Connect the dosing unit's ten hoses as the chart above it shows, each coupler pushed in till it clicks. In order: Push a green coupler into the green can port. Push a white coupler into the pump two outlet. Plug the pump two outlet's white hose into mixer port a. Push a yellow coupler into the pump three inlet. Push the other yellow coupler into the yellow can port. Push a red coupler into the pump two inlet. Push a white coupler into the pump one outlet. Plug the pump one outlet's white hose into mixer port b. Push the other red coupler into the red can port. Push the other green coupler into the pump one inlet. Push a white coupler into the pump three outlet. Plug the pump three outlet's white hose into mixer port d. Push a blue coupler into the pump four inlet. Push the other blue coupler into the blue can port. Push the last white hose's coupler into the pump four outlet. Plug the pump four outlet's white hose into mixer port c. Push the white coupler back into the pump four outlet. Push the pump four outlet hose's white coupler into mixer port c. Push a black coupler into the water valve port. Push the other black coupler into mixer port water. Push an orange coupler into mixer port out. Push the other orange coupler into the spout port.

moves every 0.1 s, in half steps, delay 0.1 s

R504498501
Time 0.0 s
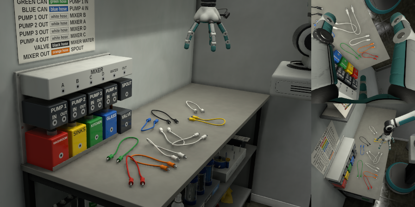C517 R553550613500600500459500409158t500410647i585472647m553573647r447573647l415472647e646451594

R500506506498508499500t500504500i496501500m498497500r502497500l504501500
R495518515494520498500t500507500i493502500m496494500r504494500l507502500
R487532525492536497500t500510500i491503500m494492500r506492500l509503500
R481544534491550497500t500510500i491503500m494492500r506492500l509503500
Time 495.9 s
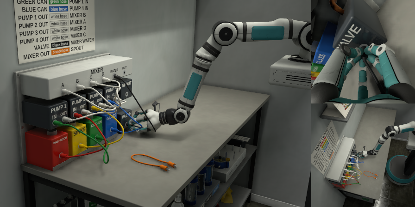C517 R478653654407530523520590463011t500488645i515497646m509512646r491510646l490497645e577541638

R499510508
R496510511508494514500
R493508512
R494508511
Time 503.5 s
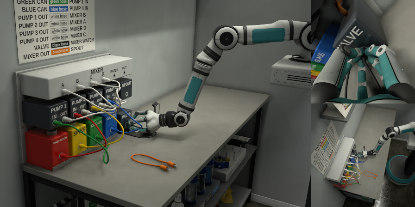C517 R477653655406524524517594471010t500489644i514500645m507513647r489508646l490496645e577545639

R483500513489502496500
R481500517489492494500
R481502517497494503500
R482504515502498511500
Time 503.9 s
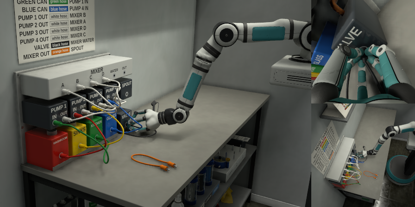C517 R477653655407530522522592467011t500489644i514500645m507514647r489509646l489497645e577542639

hold
R482502515499502504500
hold
hold
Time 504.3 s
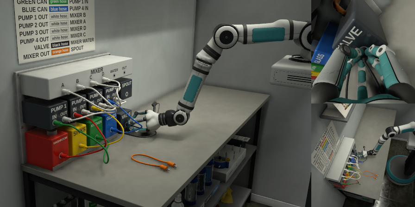C517 R477653655406527523519593468011t500489644i514500645m507514647r489509646l489497645e577544639

R483502513498500506500
R485504512501502509500
R488506510503506514500
R485506512506508519500
R481508512505506521500
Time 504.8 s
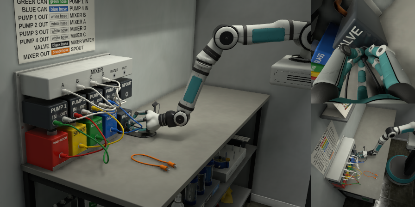C517 R477653655406524525516594470011t500489644i514500645m507514647r489508646l490496645e577545638

R479508516500496517500
R476508519496486511500
R477506521492482504500
R478504520491484495500i468505475l533513472
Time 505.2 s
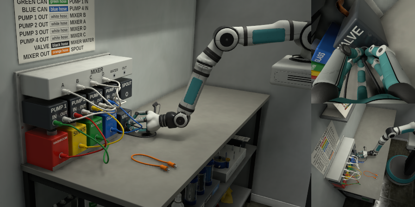C517 R477653655405523522516595472011t500489644i514501644m505514647r488507645l490495645e577546639

R475500516489496490500
R474498514488512485500
R473500509493524495500
R476504508499526508500t500520486m482467470
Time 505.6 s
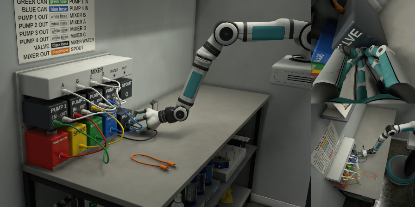C517 R477653656408534519526590466011t500490643i514501644m505515647r488508646l490496645e577540641

R479506511505510517500
R479506516508492518500
R479504518506492513500
hold
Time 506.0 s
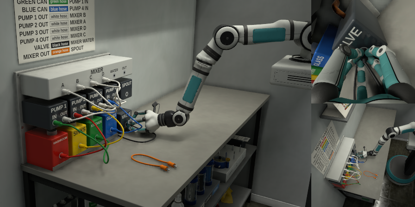C517 R477653656407525526516593468011t500491643i514502644m504516647r488507645l490496645e577545638

hold
hold
R481504512
R485502512
R488502509
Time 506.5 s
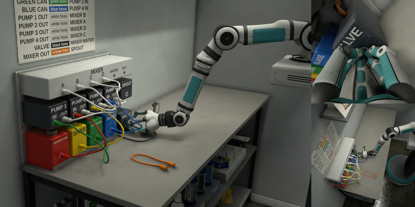C517 R477653656407525526516594469011t500491643i514502644m503516647r487507645l490496645e577545638

R491500507
hold
hold
hold
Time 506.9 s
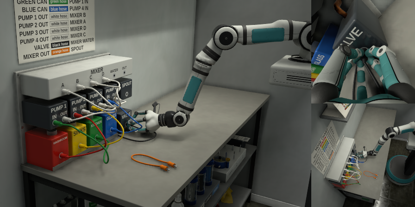C517 R477653656406524526516594469011t500490643i514502644m503516647r487507645l490496645e577545638

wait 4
R498502506t500517488i473505479m484471474r522477476l529511476
R506502502499498508500t500504496i488500491m493485487r512490489l513505489
R511502500t500488502i507494501m506502498r499507499l492499500
R516504497t500482503i514492503m511509500r495514501l484496501
